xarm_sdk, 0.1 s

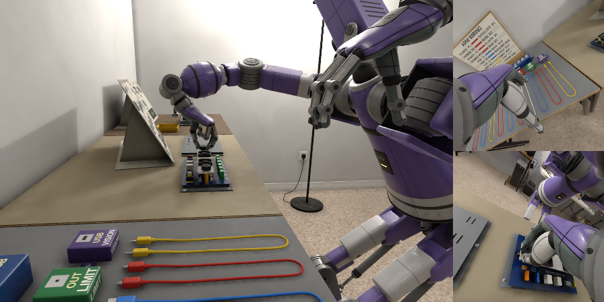R 536 -245 69, 0 0 -100, -97 24 0, 19, tips 15 29 124, 24 63 125, 6 64 125, -11 43 56. L 348 367 259, 0 0 -100, -100 0 0, 96, tips 15 12 123, 21 -106 124, 4 -106 125, -13 -107 122. Base. Camera 569 740 317, -11 -96 -26, -99 11 1
right.set_servo_cartesian([536.4, -244.8, 68.8, -180.0, 0.0, -103.6])
right.set_gripper_position(169)
right.move_thumb(14.7, 29.0, 124.3)
right.move_index(23.7, 62.6, 125.2)
right.move_middle(6.3, 63.7, 125.3)
right.move_ring(-10.7, 43.0, 55.9)
left.set_servo_cartesian([348.2, 367.4, 259.2, 179.9, 0.1, -90.1])
left.set_gripper_position(850)
left.move_thumb(15.1, 12.3, 123.0)
left.move_index(21.1, -105.7, 124.2)
left.move_middle(3.9, -106.4, 125.1)
left.move_ring(-12.5, -106.9, 121.5)
base.move(0.0, 0.0, 0.0)

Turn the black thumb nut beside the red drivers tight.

right.set_servo_cartesian([536.5, -244.7, 69.6, -180.0, 0.0, -100.9])
right.set_gripper_position(181)
right.move_thumb(14.7, 28.0, 124.3)
right.move_index(23.6, 64.1, 125.2)
right.move_middle(6.2, 65.2, 125.3)
right.move_ring(-10.7, 42.4, 55.9)
left.set_servo_cartesian([348.5, 367.2, 259.2, 179.9, 0.1, -90.1])
left.move_thumb(15.1, 12.0, 123.1)
left.move_middle(4.0, -106.5, 125.0)
